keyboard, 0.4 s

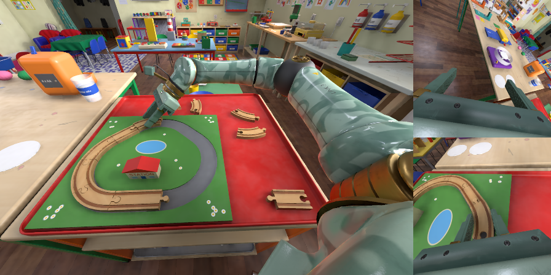R -201 288 377, -70 64 -32, -41 0 91, 39. L -466 41 -253, -74 50 45, 33 -32 89, 110. Base. Head -40 45. Camera 1066, 0 70 71, 100 0 0

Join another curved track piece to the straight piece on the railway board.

R> f4 x10
